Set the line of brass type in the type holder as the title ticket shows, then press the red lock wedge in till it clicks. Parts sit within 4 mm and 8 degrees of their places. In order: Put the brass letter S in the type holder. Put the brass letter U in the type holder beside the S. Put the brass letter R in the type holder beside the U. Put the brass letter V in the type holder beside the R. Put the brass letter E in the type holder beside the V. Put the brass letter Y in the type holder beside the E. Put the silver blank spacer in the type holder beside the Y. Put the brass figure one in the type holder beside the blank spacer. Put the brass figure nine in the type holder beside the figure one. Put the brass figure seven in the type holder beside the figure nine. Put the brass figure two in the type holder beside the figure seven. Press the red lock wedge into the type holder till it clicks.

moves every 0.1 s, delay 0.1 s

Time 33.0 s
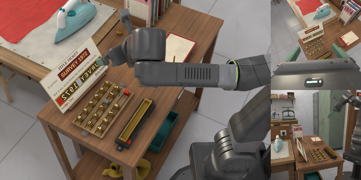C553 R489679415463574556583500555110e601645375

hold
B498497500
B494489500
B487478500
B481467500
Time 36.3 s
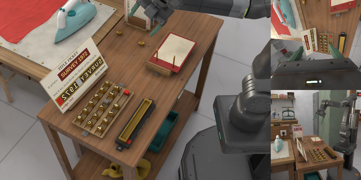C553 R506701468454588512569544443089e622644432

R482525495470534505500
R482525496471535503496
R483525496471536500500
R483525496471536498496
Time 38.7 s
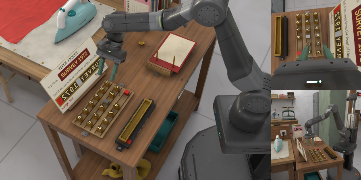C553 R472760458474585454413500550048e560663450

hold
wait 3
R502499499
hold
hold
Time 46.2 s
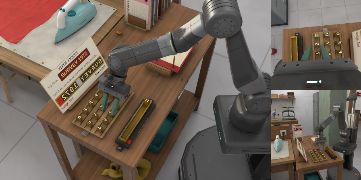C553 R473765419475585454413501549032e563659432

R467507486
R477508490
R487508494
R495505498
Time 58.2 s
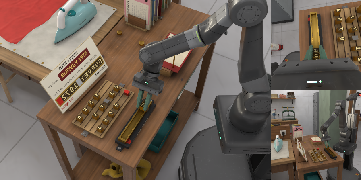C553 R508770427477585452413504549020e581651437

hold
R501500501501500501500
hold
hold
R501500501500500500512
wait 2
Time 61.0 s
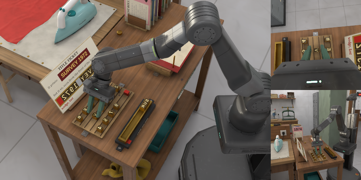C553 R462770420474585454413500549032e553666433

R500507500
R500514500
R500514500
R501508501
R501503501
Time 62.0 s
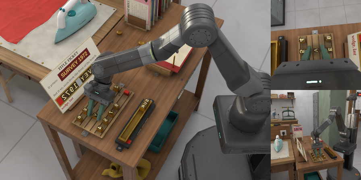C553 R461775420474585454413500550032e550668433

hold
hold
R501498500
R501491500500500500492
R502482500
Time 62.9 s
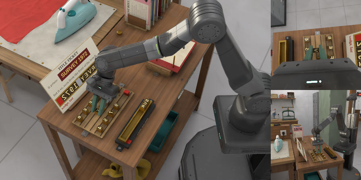C553 R466766421474585454413501550020e557663434

R551491502
R552496502499499498500
R551501503498499497500
R548504503498500497500
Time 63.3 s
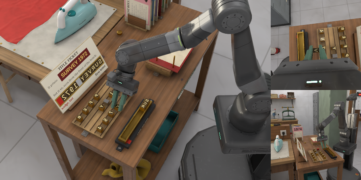C553 R490762422477585452413505549020e576653435

R540508503499500498500
R530510502500500498500
R517510501
R508507501
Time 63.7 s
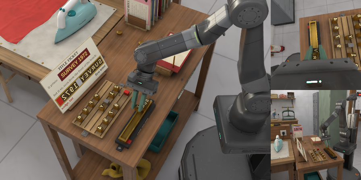C553 R504765423480585451413508549020e581650435

R503504501
hold
hold
hold
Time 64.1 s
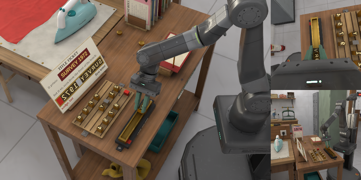C553 R506768423480585451413508549020e581651435

R501501500
R501503500
R500503501
R499501502
R500502501501499502500
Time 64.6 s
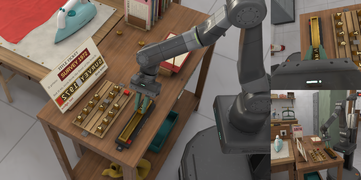C553 R506769423480585451413508549020e580651435

R501503501502500504500
R502504501503500505500
R502504501503500505500
hold
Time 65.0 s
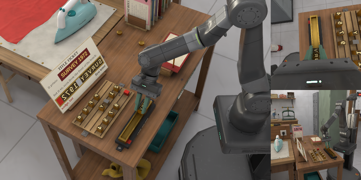C553 R506770424477585453413503549020e581651435

hold
hold
hold
R501500500500500501512
hold
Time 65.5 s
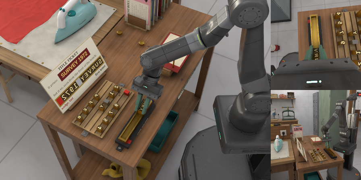C553 R506771424475585454413501549020e581650435

hold
hold
R501499500
R501491500
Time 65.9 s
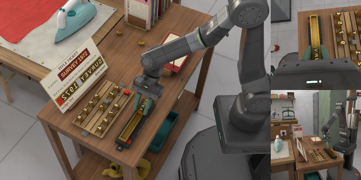C553 R507771424474585454413500549032e582650435

R498484500
R487485500
R474489501
R462493502
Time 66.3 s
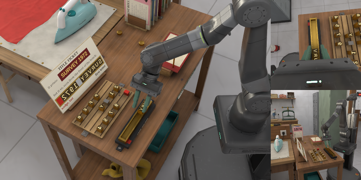C553 R504766424474585454413500549032e583650435

R455496502
R453498502
R453499502
R454500502
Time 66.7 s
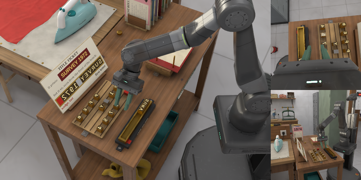C553 R486764425474585454413500549032e571655435

R454502502
R454503502
R455505502
R462507502
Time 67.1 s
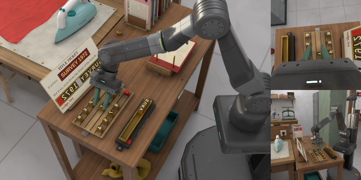C553 R465765426474585454413500549032e557663436

R472508501
R483507500
R492506500
R498504500
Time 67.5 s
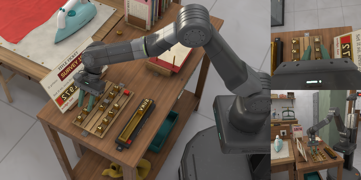C553 R452769426474585454413500549032e546672436

R500501500500501500500
R501499500
hold
R501500500
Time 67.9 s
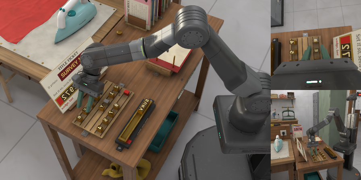C553 R451770426474585454413500550032e545672436

R501507500
R501514500
R501513500
R501508500
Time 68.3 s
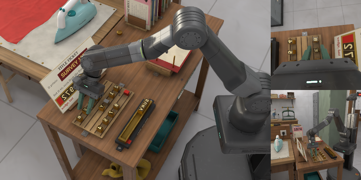C553 R451774426474585454413500550032e544674436

R501503500
hold
hold
R501499500500500500482
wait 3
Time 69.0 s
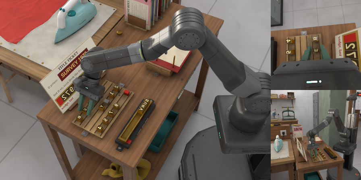C553 R451776427474585454413500550032e543674436

hold
hold
R501494500
R501486500500500500492
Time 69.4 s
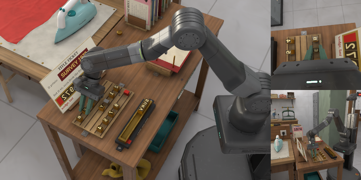C553 R451775427474585454413500550020e543674436

R507479499
R517475497
R529477495499500499500
R540483494499500498500
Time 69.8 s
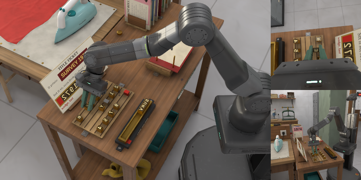C553 R458766425474585454413501550020e552667436

R546489494499500498500
R549492494499499498500
R549495493499499498500
R549498493499500497500
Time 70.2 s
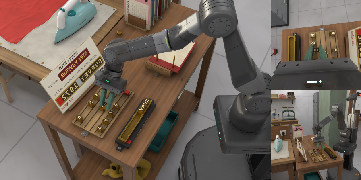C553 R476762423476585453413503550020e563659435

R548501494499500497500
R548504494499499498500
R543506495499499498500
R534509496
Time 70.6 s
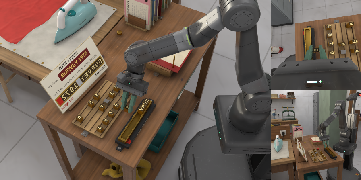C553 R496764420479585451413507549020e576653434

R522510498499500499500
R511508499
R505505500
R502502500
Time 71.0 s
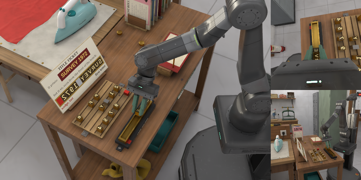C553 R504767420480584450413509549020e580651434

hold
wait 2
R501501501
R501503502
R500503502
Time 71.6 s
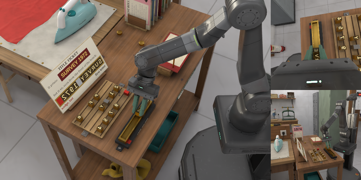C553 R504768420480585450413509549020e579651434

R499501502
R500501501501500502500
R501503501503500504500
R502504501504500506500
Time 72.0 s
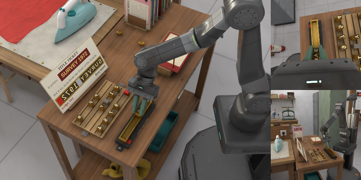C553 R504769420480585450413508549020e579651434

R502504501503500505500
hold
R501500501501500501500
hold
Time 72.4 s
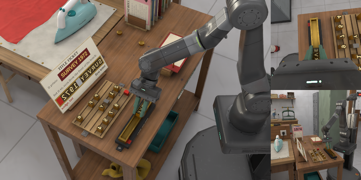C553 R505771421474585454413501549020e580651434

hold
R501500501500500500512
hold
hold
hold
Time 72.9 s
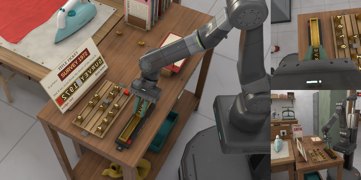C553 R505771421474585454413500550024e580651434

R501498500
R501491499
R498484500
R486484503500499500500
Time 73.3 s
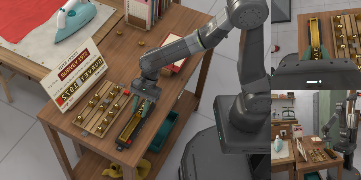C553 R505770421474585454413500549032e582650434

R471488508500498500500
R459494511500498500500
R452497513500498500500
R449501513500497500500
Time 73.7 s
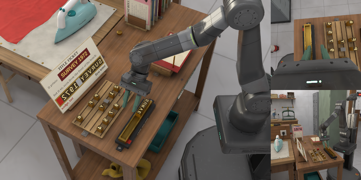C553 R491764424475585454412500547032e572654435

R451504513500497501500
R459507511500498501500
R469509509500498501500
R482509505
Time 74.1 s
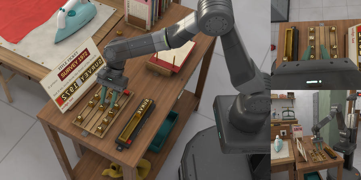C553 R473766429477585453410500544032e560661437

R492508502
R498504500
hold
hold
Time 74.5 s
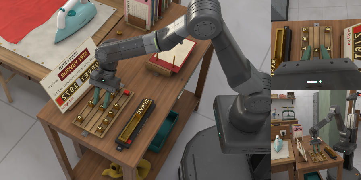C553 R467770431478585452410500543032e554665438

R501507500
R501514499
R501514499
R501508500
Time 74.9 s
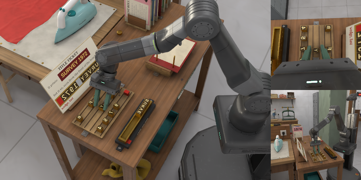C553 R467774430477585452410500543032e553666439

R501503500
hold
hold
R501499500500500500482
hold
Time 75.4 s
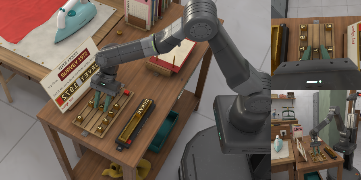C553 R467775430477585452410500543032e552667439

hold
hold
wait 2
R500498500500500500492
R500491500
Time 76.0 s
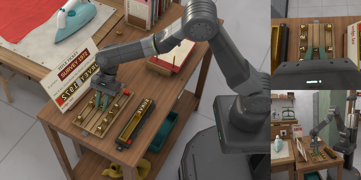C553 R467775430478585452410500543020e552667439

R502482499
R509476496500501500500
R518475493499502499500
R528479488499502498500
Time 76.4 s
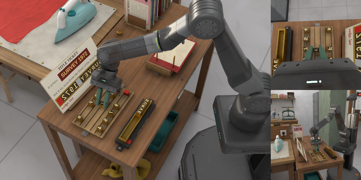C553 R471767429477585452410501544020e558662438

R536485485499501497500
R541491483499501497500
R542495483498502498500
R541500483498502498500
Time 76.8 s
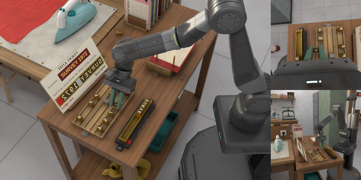C553 R487762422479585451412505547020e572655435

R539504484499502497500
R532508488
R524511492499501498500
R513510496
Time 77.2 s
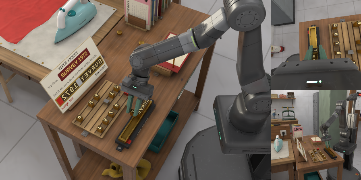C553 R500765417480585451413507548020e579651433

R506507498
R502503500
hold
hold
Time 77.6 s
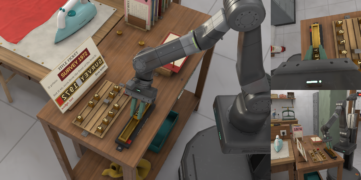C553 R502768416481585450413509549020e579652433

hold
R501501500
R501503501
R500503502
R499501502
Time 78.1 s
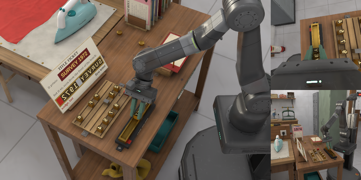C553 R502769417481585450413509549020e578652433

R500501501501500502500
R501503501503500505500
R501504501503500506500
R502504501503500505500
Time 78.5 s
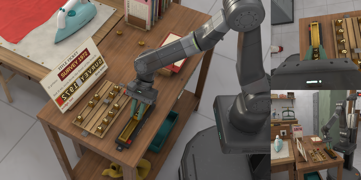C553 R502770417477585452413504549020e578652433

R502502501502500503500
hold
R501500501
hold
R501500501500500500512
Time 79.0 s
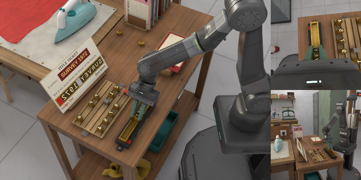C553 R503771417474585454413500549020e579651432

hold
hold
hold
R501498500
R501491499
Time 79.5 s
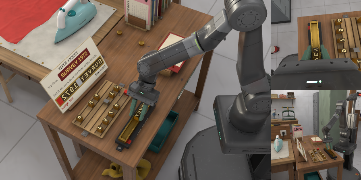C553 R503771417474585454413500549032e579651432

R499484501
R488484508
R476488516
R466494523
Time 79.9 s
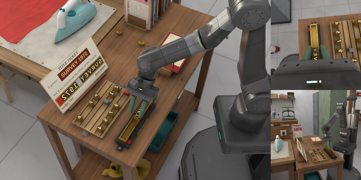C553 R501766419474585454413500549032e581650433

R460497527
R458501529
R459504528
R466507523
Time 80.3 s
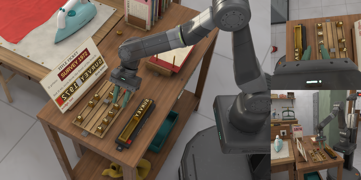C553 R484765430474585454413500549032e569656437

R474509517
R485510510500501501500
R494509505
R499504501
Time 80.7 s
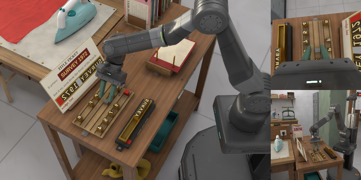C553 R472769438474585454413500550032e558663441

hold
hold
hold
R501507499
R501514499
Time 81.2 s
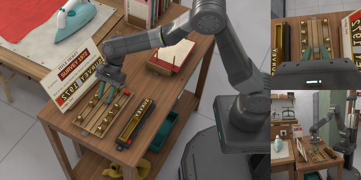C553 R471770438474585454413500550032e558663441

R501514499
R501508499
R501503500
hold
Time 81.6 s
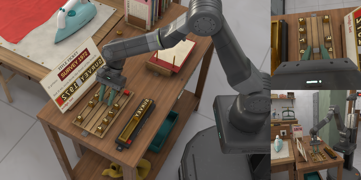C553 R471775438474585454413500550032e555665442

hold
R501499500500500500482
hold
hold
hold
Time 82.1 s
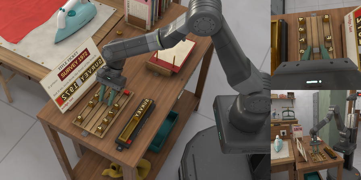C553 R471775438474585454413500550021e555665442

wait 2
R501498499500500500492
R501491499
R502482499
R507476494
